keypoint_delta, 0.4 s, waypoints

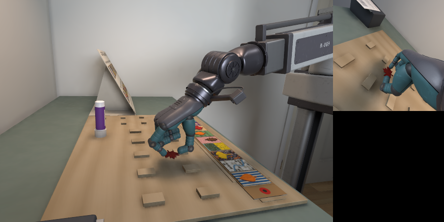R 21 207 393, -2 100 -1, -93 -3 -38, 9, tips 18 27 104, 18 68 106, 6 33 72, -8 29 66, -17 31 58. Base. Camera 1100, 1 26 97, 100 -5 0

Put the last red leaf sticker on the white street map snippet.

R549500504492500502518501494t500503499i501495498m500500501r500500499l501500501 B500500500
